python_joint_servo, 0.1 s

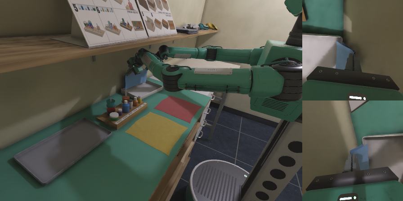R joints 79 21 -82 65 -133 65 -32, 864 -153 148, 64 -7 -77, -76 10 -64, 3. L joints 78 11 -75 52 49 -59 -51, 893 65 149, 64 -8 -77, 76 -10 64, 3. Torso joints 604. Base. Camera 231 948 546, 40 -78 -48, -86 -50 10
right.servo_j([1.387, 0.373, -1.430, 1.141, -2.330, 1.138, -0.558])
right.gripper.move(0.003)
left.servo_j([1.353, 0.183, -1.310, 0.913, 0.847, -1.035, -0.889])
left.gripper.move(0.003)
torso.move(0.604)
base.move(0.000, 0.000, 0.000)

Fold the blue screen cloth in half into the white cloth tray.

right.servo_j([1.386, 0.373, -1.431, 1.142, -2.331, 1.138, -0.557])
right.gripper.move(0.000)
left.servo_j([1.353, 0.184, -1.311, 0.914, 0.845, -1.035, -0.889])
left.gripper.move(0.000)
base.move(0.000, 0.000, -0.001)
